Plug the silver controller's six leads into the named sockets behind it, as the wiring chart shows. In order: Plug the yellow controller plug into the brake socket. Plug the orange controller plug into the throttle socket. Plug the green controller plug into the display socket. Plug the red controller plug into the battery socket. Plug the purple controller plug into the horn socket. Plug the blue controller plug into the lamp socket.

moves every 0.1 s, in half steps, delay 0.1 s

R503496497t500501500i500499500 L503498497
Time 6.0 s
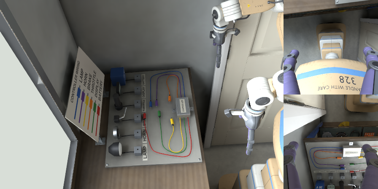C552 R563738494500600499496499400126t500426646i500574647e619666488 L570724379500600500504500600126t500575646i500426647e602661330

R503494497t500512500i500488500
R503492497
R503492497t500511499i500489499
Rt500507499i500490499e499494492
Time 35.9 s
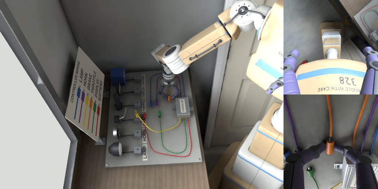C552 R506801479499598483600500497011t500485643i500512643e515699451 L589660365500600500421500562126t500575646i500426647e653594365

Rt500513495e508510494
Rt500510496i500486495
R503498497t500505499i500494499
R503500500t500503500i500496500
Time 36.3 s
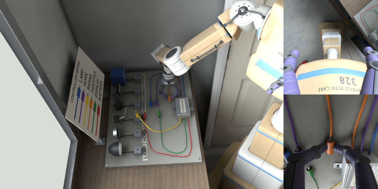C552 R506800479499598483600500497009t500486644i500511643e516700450 L590660365500600500421500562126t500575646i500426647e654594365

Ri500496499
Rt500505499i500494498
Rt500507497i500491496
Rt500508496i500488495
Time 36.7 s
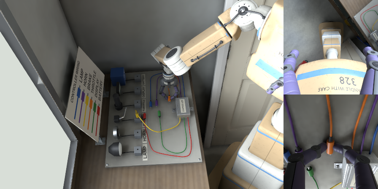C552 R506800479499598482600500497010t500485645i500512644e516700450 L590660365500600500421500562126t500575646i500426647e653594365

R504500501t500510496i500486494
Rt500511495i500484493
Rt500513494i500482491
Re496494505
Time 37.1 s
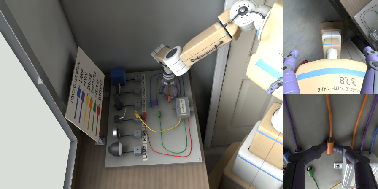C552 R506801479499598482600500497009t500486644i500511643e516700450 L590660365500600500421500562126t500575646i500426647e653594365

Rt500515494i500481491e490486510
R503498500501500498500e486482507
R498496499504500498500e494490495
R494492498511500499500e503496468
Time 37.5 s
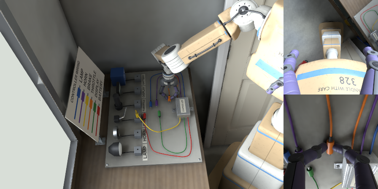C552 R506801479500599483600500497008t500486644i500511643e514698451 L590660365500600500421500562126t500575646i500426647e653594365

R491478495523498498500e512496432
R489462494535498495500i500480491e519486404
R488446493545494496500t500513494i500481491e526472389
R488438493551490495500t500514494i500479490
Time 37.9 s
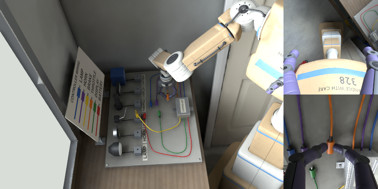C552 R503795479502600502600498499008t500487644i500511644e516696438 L589660365500600500421500562126t500575646i500426647e654594365

R488432490552486496500
R486430489549482497500t500515493
R486430486547480497500
R483434483545478498500
